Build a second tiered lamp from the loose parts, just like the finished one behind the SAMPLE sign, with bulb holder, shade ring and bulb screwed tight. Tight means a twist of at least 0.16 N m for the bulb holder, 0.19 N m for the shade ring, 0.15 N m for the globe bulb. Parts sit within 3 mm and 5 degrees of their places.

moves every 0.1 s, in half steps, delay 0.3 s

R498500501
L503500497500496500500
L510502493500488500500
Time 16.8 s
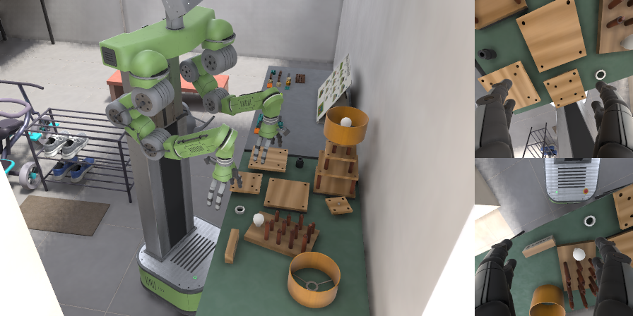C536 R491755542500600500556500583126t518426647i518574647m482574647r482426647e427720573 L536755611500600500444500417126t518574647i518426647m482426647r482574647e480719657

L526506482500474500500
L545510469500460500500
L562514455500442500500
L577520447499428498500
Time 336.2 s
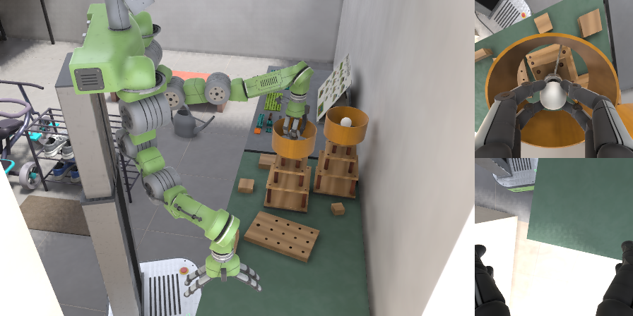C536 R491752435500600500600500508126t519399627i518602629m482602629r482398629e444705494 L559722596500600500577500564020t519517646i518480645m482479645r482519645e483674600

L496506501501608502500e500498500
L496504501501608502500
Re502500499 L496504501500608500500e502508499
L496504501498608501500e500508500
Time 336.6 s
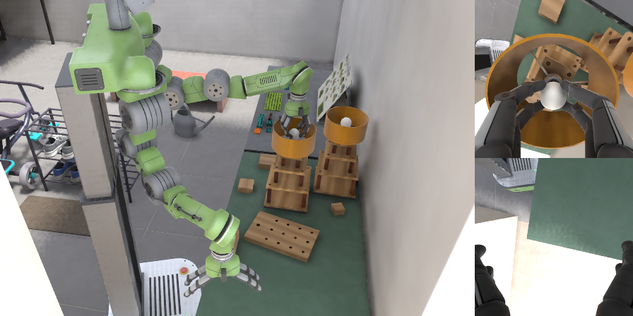C536 R491752435500600500600500508126t519399627i518602629m482602629r482398629e444705494 L559722596500600500600500503020t519517646i518480645m482479645r482519645e483671600

L496504501500608500500e500504500
L496504501500608500500e500502500
L496504501500606500500e500502500
L496504501501608502500e500504500
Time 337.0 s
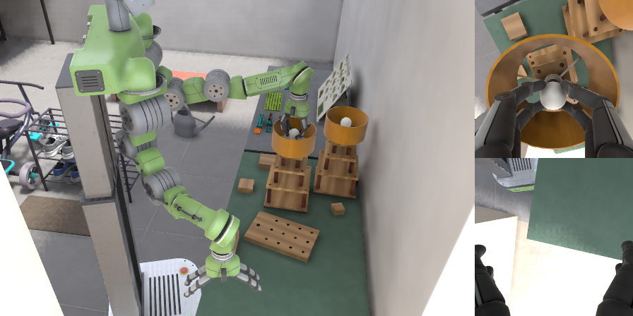C536 R491752435500600500600500508126t519399627i518602629m482602629r482398629e444705494 L559722596500600500567500426020t519517646i518480645m482479645r482519645e483672600

L496504501501608502500
Re502498499 L496504501500608500500e502504499
L496504501500584500500i501530486m501530486r501471486
L497504503500544500500i501530486m501530486r501471486
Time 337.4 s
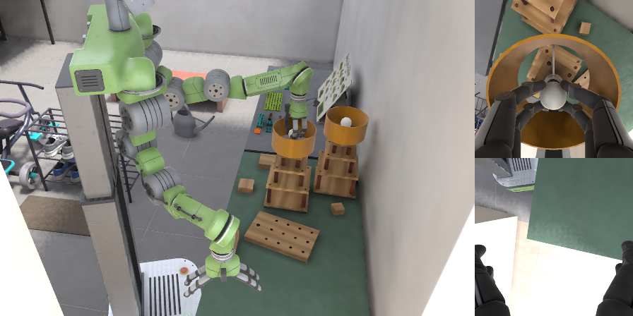C536 R491752435500600500600500508126t519399627i518602629m482602629r482398629e444705494 L559722596500600500497500400020t519517646i518480645m482479645r482519645e483671600

Li501530486m501530486r501471486
L497504503i501530486m501530486r501471486
Li501530486m501530486r501471486
Lt499489496i501516495m501516495r501485495
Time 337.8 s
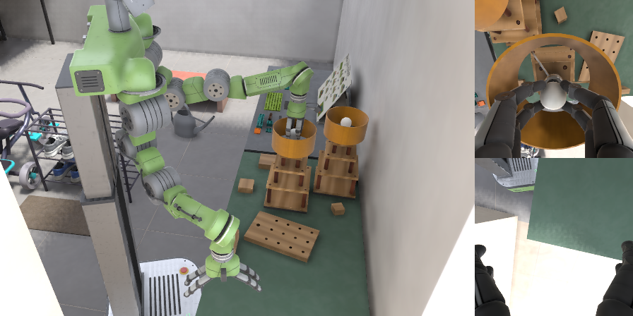C536 R491752435500600500600500508126t519399627i518602629m482602629r482398629e444705495 L559722596500600500468500405020t519517646i518480645m482479645r482519645e483671600

L497500503t501500500i500501500m500501500r500499500
Lt500501500i500499500m500499500r500501500
L496498501t500501500i500499500m500499500r500501500
Lt499502500i500499500m500498500r500501500
L496498501t499502500i500498500m500498500r500502500
L497498503500478500500t499511500i500491500m500491500r500509500
L497498503500438500500t499512500i500489500m500490500r500510500
L498498501500406500500t499508500i500492500m500494500r500506500
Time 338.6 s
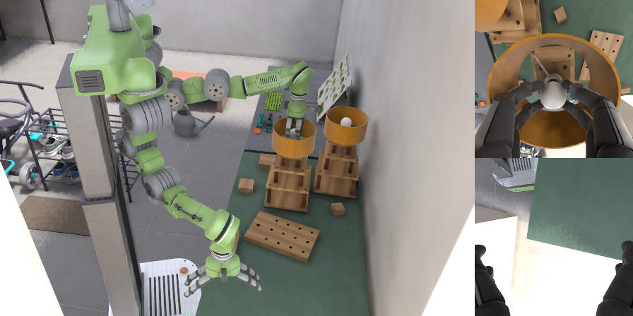C536 R491752435500600500600500508126t519399627i518602629m482602629r482398629e444705495 L559722596500600500470500405028t519521646i518476646m482475646r482523646e483671600

L498498501500394500500t500502500i500499500m500500501
L498498501500394500500t500499500m500502500
L497498503500394500500m500502500
L497498503499394498500
